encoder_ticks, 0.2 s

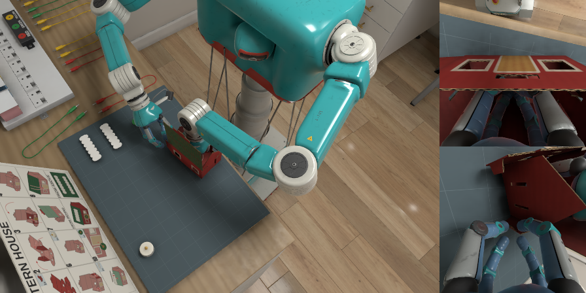R joints 52 36 -57 100 79 -58 25, 430 -13 54, 2 65 -76, 79 45 41, 21, tips 0 -17 123, 18 0 123, 0 17 123, -17 0 123. L joints 73 33 -81 106 73 -81 46, 383 76 22, 3 0 -100, -75 66 -2, 0, tips 0 4 122, 6 0 122, 0 -5 122, -6 0 122. Torso joints 467. Base. Camera 707 453 1017, -35 -31 -88, -71 70 4
2640,2455,1398,3190,2946,1389,2328,21,0,-17,123,18,0,123,0,17,123,-17,0,123,2876,2423,1129,3251,2881,1125,2575,0,0,4,122,6,0,122,0,-5,122,-6,0,122,467,0,0,2048

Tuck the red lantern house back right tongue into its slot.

2645,2445,1397,3177,2946,1392,2312,21,0,-17,123,18,0,123,0,17,123,-17,0,123,2866,2419,1120,3241,2871,1134,2572,0,0,-24,99,-32,0,85,0,32,84,32,0,84,466,0,0,2048
